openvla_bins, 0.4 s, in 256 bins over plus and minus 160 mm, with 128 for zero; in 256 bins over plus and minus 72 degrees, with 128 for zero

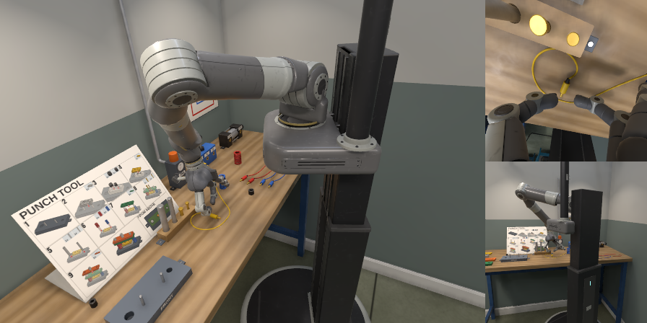R -114 167 1020, 25 86 45, 20 -50 84, 26, tips 0 -26 158, 30 125 157, 0 23 160, -30 124 157. Base. Camera 693, -6 -87 -50

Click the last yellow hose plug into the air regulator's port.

130 151 142 128 126 127 44 128 128 128 128 128 128 128 128 128 128 128 128 128 128 128
